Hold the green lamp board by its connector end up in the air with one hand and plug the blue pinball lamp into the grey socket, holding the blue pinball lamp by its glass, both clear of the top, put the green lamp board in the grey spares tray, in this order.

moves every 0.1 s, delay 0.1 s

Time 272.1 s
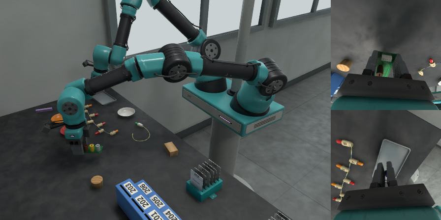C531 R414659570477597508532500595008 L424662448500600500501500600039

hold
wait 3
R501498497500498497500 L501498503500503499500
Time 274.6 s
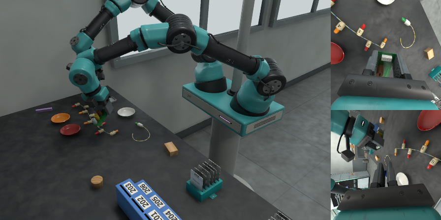C531 R424631521530541414438577515008 L442644489530593522590481460039

R500487483475507521500 L510490522514528502500
R501488482477508521500 L510489522514528503500
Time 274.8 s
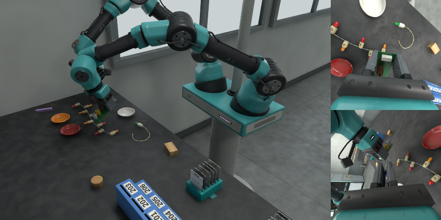C531 R424628517520527406427568504008 L444642494533591524579487439039

R501492481481507518500 L510490522514527503500
R502497479486506513500 L509490522514526503500
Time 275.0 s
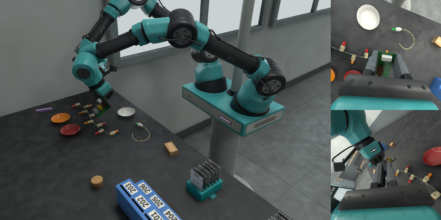C531 R424626513512514402417556498008 L446640499536589526564496423039

R503501478492504508500 L509491520514524503500
R504503480496501504500 L507492517512520502500
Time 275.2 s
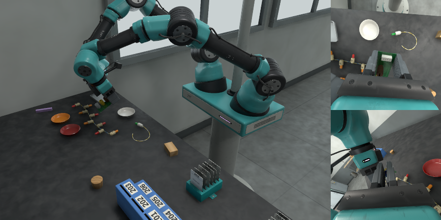C531 R425625508507506400413548497008 L448638504540587528548507412039

R503504485498500501500 L505495511508513501500
R502502491 L503497506504507501500
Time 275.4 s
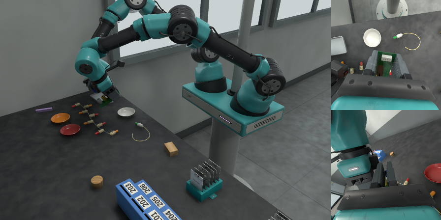C531 R426626504507504400411546496008 L450636507542585530535515408039

L501498502502503501500
hold
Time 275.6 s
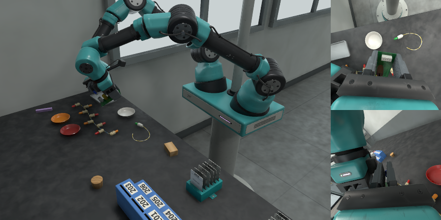C531 R426626502506503400412546496008 L450635508543585530531517407039

R500501500
hold
hold
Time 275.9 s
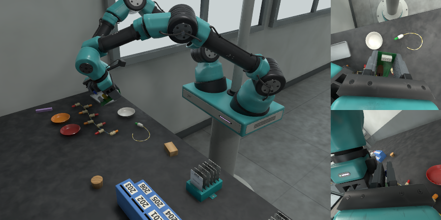C531 R426626502506503400412547496008 L450636508543585530531518407039

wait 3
R500501500
R501502500
R501503500
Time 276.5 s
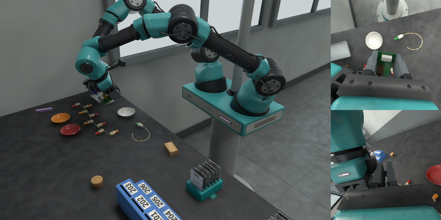C531 R426626502506503400412547496008 L450636508543585530531518407039

R501504500500500501500
R501504500
